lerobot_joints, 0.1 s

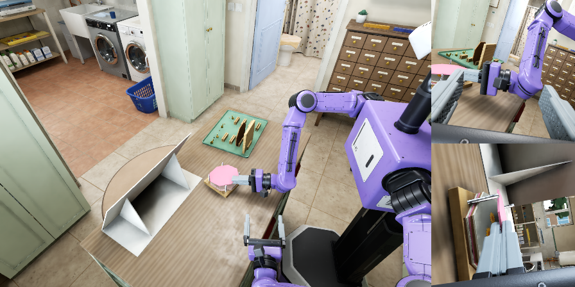R joints 100 -10 44 90 -9 99 21, 589 54 62, 98 -1 -18, 17 -9 98, 2. L joints 118 72 29 91 50 -95 90, 468 285 163, 8 -100 6, -99 -7 13, 94. Torso joints 775. Base. Camera 542 710 868, 14 -73 -67, -98 -19 -1
{"right_j1.pos": 100.1, "right_j2.pos": -9.8, "right_j3.pos": 43.8, "right_j4.pos": 89.9, "right_j5.pos": -8.9, "right_j6.pos": 99.1, "right_j7.pos": 21.3, "right_grip.pos": 2, "left_j1.pos": 117.9, "left_j2.pos": 72.2, "left_j3.pos": 28.7, "left_j4.pos": 91.0, "left_j5.pos": 49.8, "left_j6.pos": -94.7, "left_j7.pos": 90.0, "left_grip.pos": 100, "t1.pos": 775.2, "forward.pos": 0.0, "left.pos": 0.0, "turn_left.pos": 0.0}

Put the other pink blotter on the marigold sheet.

{"right_j1.pos": 99.0, "right_j2.pos": -11.8, "right_j3.pos": 41.7, "right_j4.pos": 88.3, "right_j5.pos": -10.3, "right_j6.pos": 101.1, "right_j7.pos": 21.5, "right_grip.pos": 18, "left_j1.pos": 117.9, "left_j2.pos": 72.3, "left_j3.pos": 28.6, "left_j4.pos": 91.0, "left_j5.pos": 49.8, "left_j6.pos": -94.6, "left_j7.pos": 90.0, "left_grip.pos": 100, "t1.pos": 775.2, "forward.pos": 0.0, "left.pos": 0.1, "turn_left.pos": 0.0}
